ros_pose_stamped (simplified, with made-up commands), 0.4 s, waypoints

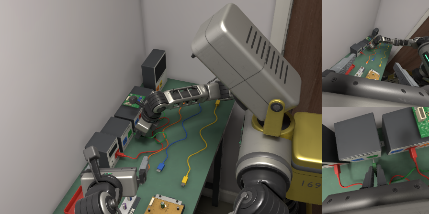R 502 -239 50, 44 -6 -90, -12 -99 0, 10. L 379 186 400, 15 -89 -43, -98 -20 8, 110. Base. Camera 102 704 1071, 23 -72 -66, -97 -26 -6
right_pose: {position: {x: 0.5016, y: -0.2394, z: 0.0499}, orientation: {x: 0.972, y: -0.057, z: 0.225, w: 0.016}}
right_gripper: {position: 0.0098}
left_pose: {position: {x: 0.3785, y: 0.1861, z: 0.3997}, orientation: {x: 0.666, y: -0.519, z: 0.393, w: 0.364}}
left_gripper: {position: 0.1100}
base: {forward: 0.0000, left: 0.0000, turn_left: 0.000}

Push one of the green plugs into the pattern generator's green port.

right_pose: {position: {x: 0.5116, y: -0.2406, z: 0.0501}, orientation: {x: 0.973, y: -0.059, z: 0.224, w: 0.015}}
right_gripper: {position: 0.0000}
left_pose: {position: {x: 0.3783, y: 0.1862, z: 0.3997}, orientation: {x: 0.666, y: -0.519, z: 0.393, w: 0.364}}
base: {forward: 0.0002, left: -0.0001, turn_left: 0.000}
